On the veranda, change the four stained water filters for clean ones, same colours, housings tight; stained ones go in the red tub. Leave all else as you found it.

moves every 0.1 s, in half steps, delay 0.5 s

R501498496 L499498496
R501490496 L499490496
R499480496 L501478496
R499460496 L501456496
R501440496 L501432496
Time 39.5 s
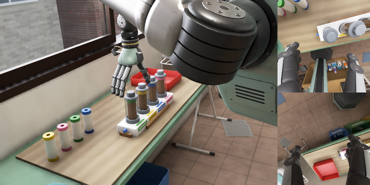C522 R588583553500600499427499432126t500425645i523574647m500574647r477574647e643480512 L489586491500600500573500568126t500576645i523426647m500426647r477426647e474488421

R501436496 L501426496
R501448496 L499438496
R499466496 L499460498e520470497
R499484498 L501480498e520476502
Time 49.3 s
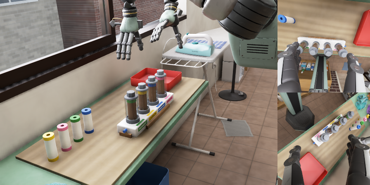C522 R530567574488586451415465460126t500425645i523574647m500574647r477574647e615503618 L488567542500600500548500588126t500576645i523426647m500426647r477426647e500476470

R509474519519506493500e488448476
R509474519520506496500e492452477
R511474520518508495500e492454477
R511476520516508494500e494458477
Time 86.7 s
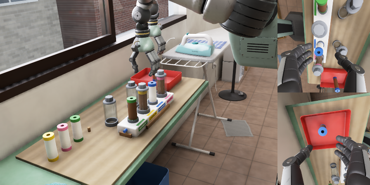C522 R513590630500600500586500448065t500459645i523542646m500542646r477539646e582500608 L497587535500600497412502548065t500541645i523460647m500458647r477461647e493487468

R476498365 L396498417
R474498369e443492452 L397498419
R474498369500498500500e441484440 L398502422501500502500e486526469
R474498369e438492435 L403512425
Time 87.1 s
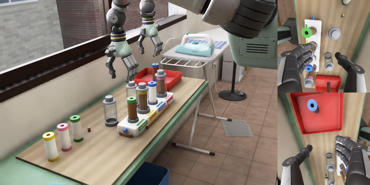C522 R507587603500600500586500449064t500459645i523540647m500540646r477539646e579493604 L474587518501600498412502548064t500541645i523460647m500459647r477461647e487485452

R476498370e440502436 L424548440e484554491
R474498369e440508430 L449582460e480574503
R476498372e441510424 L479592481e484580506
R476500372498498499500e444510416 L495576496e489564507
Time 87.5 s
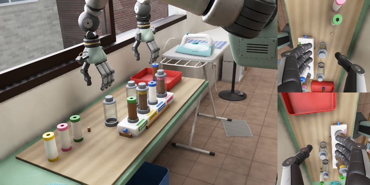C522 R502587575500600500586500450064t500459645i523540647m500540646r477539646e569491596 L451586501501600499412501548064t500541645i523460647m500459647r477461647e484486440

R478498372e449502405 L504540501
R478500370e455494393 L506514502
R479510375e459508392 L506500502502500501500
R482526386e463530401
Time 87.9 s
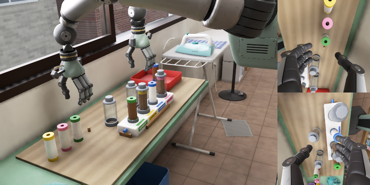C522 R495587546500600501587500450064t500459645i523540647m500540646r477539646e556489582 L434596488500600500412501548064t500541645i523460647m500459647r477461647e481497436

R487548425e473540431
R493558467499498502500e482548470
R500542494e488540490
R503518503
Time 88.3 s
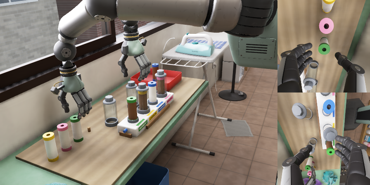C522 R489587518501600500587499451064t500459645i523540647m500540646r477539646e545489561 L432607487500600499412500548064t500541645i523460647m500459647r477461647e479505437

hold
L505498497
hold
hold
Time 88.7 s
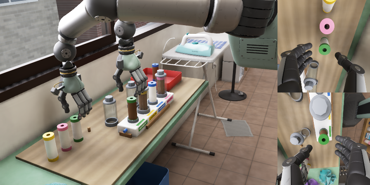C522 R486596500501600500588500452064t500459645i523540647m500540646r477539646e539497546 L432608487500600500412500548064t500541645i523460647m500459647r477461647e479506436

hold
hold
L505496504
R505498504 L507496504
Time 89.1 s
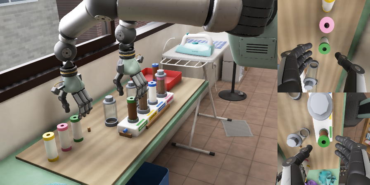C522 R486599501500600500588500452064t500459645i523540647m500540646r477539646e538499546 L433608487500600500412500548064t500541645i523460647m500459647r477461647e479506436

hold
R504498501 L504498501
hold
hold
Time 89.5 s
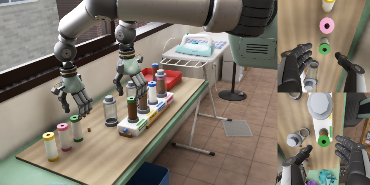C522 R485599501500600500588500452064t500459645i523540647m500540646r477539646e538499546 L433608487500600500412500548064t500541645i523460647m500459647r477461647e479506436

R502516501t500502500i500498500m500498500r500498500 L498516501t500498500i500502500m500502500r500502500
R499532502t500506500i500494500m500494500r500494500 L494532505t500494500i500506500m500505500r500506500
R498536501t500509500i500491500m500491500r500491500 L494538505t500491500i500509500m500509500r500509500
R499532502t500511500i500489500m500489500r500489500 L497532503t500489500i500511500m500511500r500511500
R502520501t500512500i500489500m500489500r500489500 L502520501t500488500i500511500m500512500r500511500
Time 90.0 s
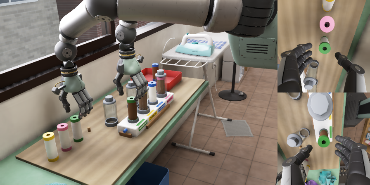C522 R486599501500600500588500452064t500459645i523540647m500540646r477539646e538499547 L433608488500600500412500548064t500541645i523460647m500459647r477461647e479506437

R504508499t500512500i500488500m500488500r500488500 L504508499t500488500i500512500m500512500r500512500
R506502500t500512500i500488500m500488500r500488500 Lt500487500i500512500m500512500r500512500
Rt500502499i500499499m500499499r500500499 Lt500495499i500503499m500503499r500502499
Rt500510496i500497498m500496498r500498498 Lt500486495i500507498m500508497r500506498
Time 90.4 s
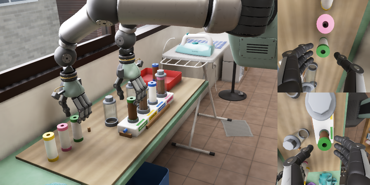C522 R485604501500600500588500452055t500463645i523535647m500536647r477535646e538503546 L432613489500600500412500548055t500537645i523465647m500464647r477465647e479510439

Rt500522489i500491495m500489495r500492496 Lt500477489i500511495m500513494r500509496
Rt500530485i500484494m500483494r500486495 Lt500475488i500513495m500516494r500511496
Rt500526486m500482494 Lt500476489i500516495m500518494r500510497
Rt500527486i500479493m500477492r500490497 Li500518495m500520494
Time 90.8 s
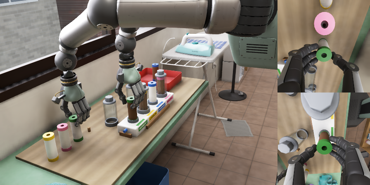C522 R485607500500600500588500452030t500476645i523522647m500524647r477521647e537505545 L431617488500600500412500548029t500524645i523478647m500477647r477479647e479512440

Rt500526487i500478493m500476492r500494499 Li500518494
R502496501m500475492 Lt500477489m500521493
Rr500499500 L502496501t500476489i500519493
Li500520493m500522493r500501500
